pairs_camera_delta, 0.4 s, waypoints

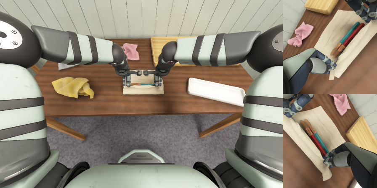R 86 -52 595, 2 79 61, -5 -61 79, 0, tips 12 36 105, 19 43 106, 4 43 106, -10 38 103. L -75 -51 597, -3 80 60, -6 59 -80, 0, tips 11 -39 104, 18 -40 105, 4 -42 106, -11 -38 102. Base. Head 0 55. Camera 524, 0 -57 -82

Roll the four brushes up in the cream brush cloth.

R: position x=+0 y=-17 z=+17 rotation rx=-5.8 ry=-0.4 rz=-1.2 thumb thumb_x=+5 thumb_y=+30 thumb_z=-16 index index_x=-4 index_y=-18 index_z=-9 middle middle_x=+1 middle_y=-11 middle_z=-6 ring ring_x=+0 ring_y=+0 ring_z=+0 | L: position x=+1 y=-17 z=+17 rotation rx=-5.6 ry=+0.2 rz=+1.3 thumb thumb_x=+5 thumb_y=-26 thumb_z=-14 index index_x=-3 index_y=+16 index_z=-8 middle middle_x=+0 middle_y=+10 middle_z=-6 ring ring_x=+0 ring_y=+0 ring_z=+0 | base forward=+0 left=+0 turn_left=+0.0
